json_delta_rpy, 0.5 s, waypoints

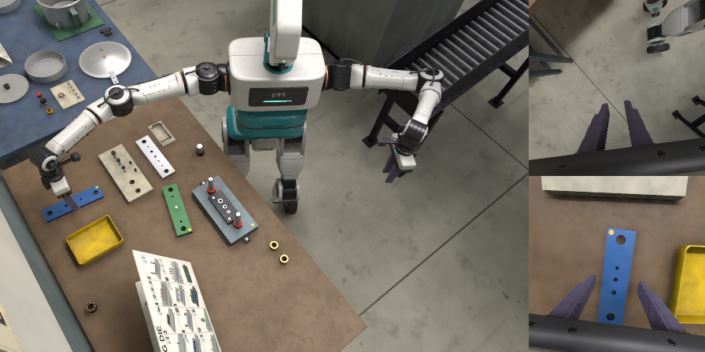R 352 -748 46, 0 1 -100, 91 43 0, 80. L 401 380 182, 0 0 -100, -100 -1 0, 29. Base. Camera 1131 -226 1453, -51 11 -86, 10 99 7

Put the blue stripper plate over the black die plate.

{"right": {"position": {"x": -1.0, "y": -4.1, "z": -31.9}, "rotation": {"roll": -0.9, "pitch": 0.1, "yaw": 1.0}}, "left": {"position": {"x": -0.1, "y": 0.1, "z": 0.0}}, "base": {"forward": -0.1, "left": 0.0, "turn_left": 0.0}}
